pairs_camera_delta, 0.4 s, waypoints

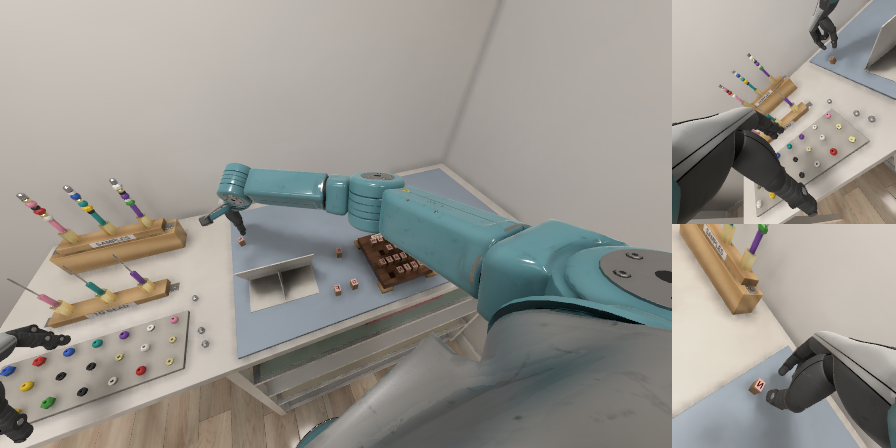R -278 8 658, 0 71 70, -63 -54 55, 15, tips 15 25 125, 15 68 126, 7 44 74. L -421 224 328, 0 71 70, 40 65 -65, 96, tips 15 12 123, 21 -106 124, 4 -106 125. Base. Head -35 45. Camera 551, 0 -71 -71

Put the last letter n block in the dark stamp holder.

R: position x=-9 y=+36 z=+29 rotation rx=+0.2 ry=-0.1 rz=+0.1 grip=+1 thumb thumb_x=+0 thumb_y=+0 thumb_z=+0 index index_x=+0 index_y=+0 index_z=+0 middle middle_x=+0 middle_y=+0 middle_z=+0 | L: position x=+0 y=+0 z=+0 | base forward=+0 left=+0 turn_left=+0.0 | head pan=+0.1 tilt=+0.0
